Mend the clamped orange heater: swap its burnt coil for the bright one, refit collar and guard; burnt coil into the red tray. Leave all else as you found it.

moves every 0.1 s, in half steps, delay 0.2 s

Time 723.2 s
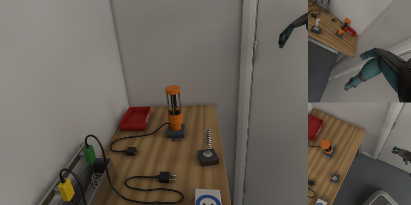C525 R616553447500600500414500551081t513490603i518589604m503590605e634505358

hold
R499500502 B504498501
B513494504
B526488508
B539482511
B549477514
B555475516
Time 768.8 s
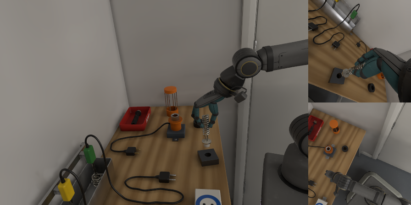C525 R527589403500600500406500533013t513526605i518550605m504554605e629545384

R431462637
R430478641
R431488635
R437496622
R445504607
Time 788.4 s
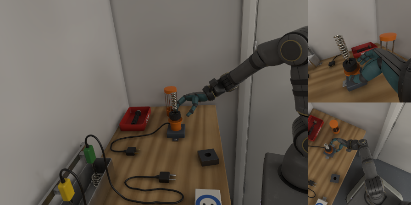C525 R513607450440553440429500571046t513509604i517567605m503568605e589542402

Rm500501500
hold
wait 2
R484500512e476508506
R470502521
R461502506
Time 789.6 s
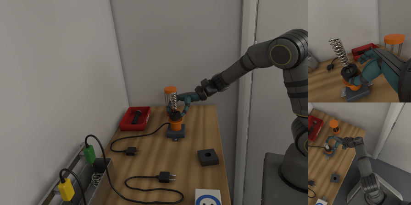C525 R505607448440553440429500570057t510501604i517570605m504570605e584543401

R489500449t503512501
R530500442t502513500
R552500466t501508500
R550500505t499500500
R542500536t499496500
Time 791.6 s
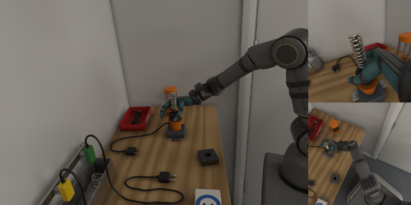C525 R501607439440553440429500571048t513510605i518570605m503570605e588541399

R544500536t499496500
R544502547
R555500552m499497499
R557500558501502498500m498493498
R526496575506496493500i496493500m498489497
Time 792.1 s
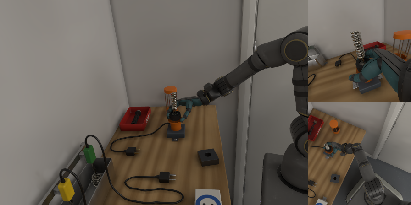C525 R508607440442553438427499568055t513509605i521576605m506579607e591541399

R475492570511482490500i496488500m498488497
R443494537516474486500m500497500
R445498498516470486500i501500500m500502501e447520511
R462498465518468486500i501502500
R474498456520468489500
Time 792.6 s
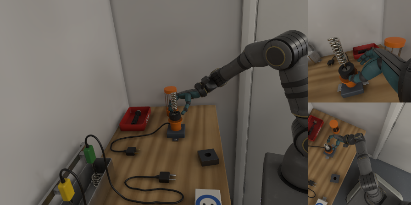C525 R507607452453561437420500560048t512508605i517568605m503568605e581544404

R488500460517470490500t504501500
R502500469515478491500t507503500
R510500486509486496500t507505500
Rt505505500
Rt500501500
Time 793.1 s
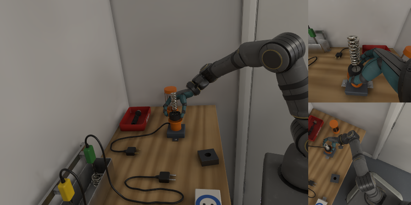C525 R506606445470571437410500543050t513508604i518570605m503570605e579545403

hold
Rt498499500
hold
Rt499505500i500495500m500495500
hold
Rt500505500i500495500m500495500
Rt500499500i500495500m500495500
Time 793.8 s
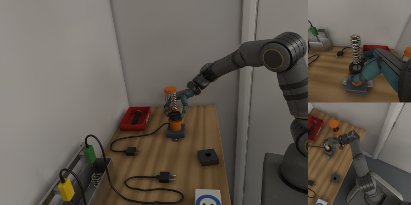C525 R506607445470572437409500542043t513511604i518566605m503566605e580545403

Rt500499500i500495500m500495500
Rt500505500i500498500m500499500
Rt501518498i500492499m500496499
Rt502529493i499485496m500493497
R500498500501508498500t502530491i499482495m500490497
R499498502500520500500t502531491i499480495m500488497
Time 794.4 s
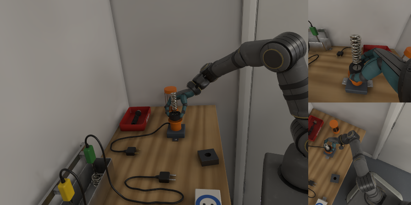C525 R506607445470572437409500542037t513514605i518563605m503564605e580544403

R501498502500532500500
R504500501500540500500m501488497
R504500501500542500500t505531491
R504500501500544500500
R497500503500488500500
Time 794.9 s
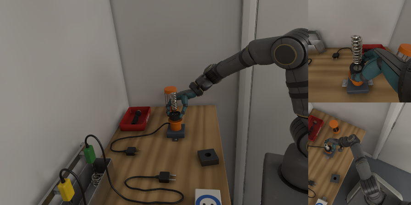C525 R506606444459572444419500559036t509515604i518562606m504564606e587541399

Rt509530491
hold
hold
R499498502
Rt504516497i499490498m500494498
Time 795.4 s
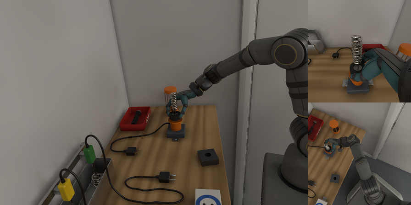C525 R506607444462572442416500554036t511514604i518562606m504564606e585542400

Rt499500500i501500500m501500500
Rt500499500i500501500m500501500
Rt500499500i500502500m500502500
R502494507t501499500i500502500m500502500
R508484517t501498500i500503500m500503500
R514458524504502499500t502493500i500508500m500507500
R518426527512506493500t502488499i499512499m500512499
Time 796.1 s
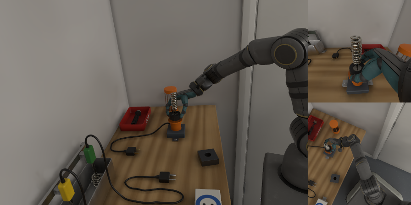C525 R506606445462572442416500555043t511510605i518565606m504567606e585542400

R518394525523508485500t501485499i499515499m500516499
R515372523530512479500t501489500i500512500
R508378539538514473500t500495500i500507500m500506500
R496406569546516467500
R484450599549514463500
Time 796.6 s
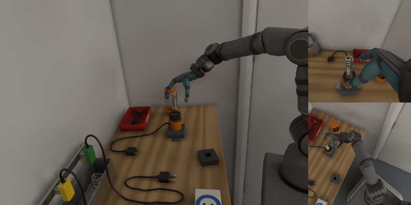C525 R510586451467584456420500560077t513494604i518584605m504584605e595540397

R473492619548510461500
R470518622543508464500
R469532618538506467500
R473532601532504473500
R480526577524502479500
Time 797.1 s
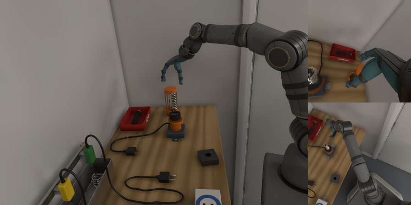C525 R506582475490599488425500566076t512495604i518584605m504584605e577545402

R489518551516502486500
hold
hold
R499500502502500501500
hold
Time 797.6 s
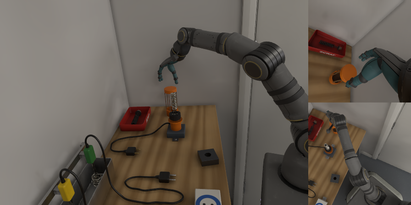C525 R504586486500600500425500567076t512495604i518584605m504584605e569551407

hold
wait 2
R502514501t500506500i500495500m500495500
R504530499
R504544499t500506500i500496500m500495500
R504548499t500506500i500496500m500495500
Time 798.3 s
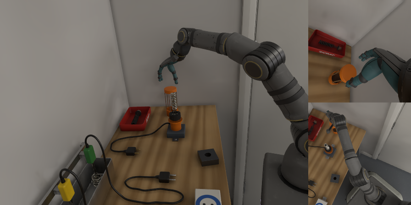C525 R504587486500600500425500567071t513498604i518581606m504582605e570550407

R502544499t500506500i500495500m500495500
R501534498t500506500m500495500
R500520500t500506500i500496500m500495500
Rt500499500i500495500m500495500
Rt500498500m500495500
